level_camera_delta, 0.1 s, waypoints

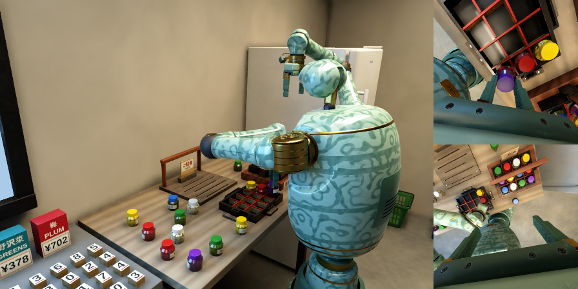R 330 190 1321, 0 100 0, 71 0 70, 110. L 245 547 1195, 0 100 0, -14 0 99, 35. Base. Camera 642, 0 31 95, 100 -1 0

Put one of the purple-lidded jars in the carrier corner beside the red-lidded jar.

R500500500 L499512500500500500491 B500500500
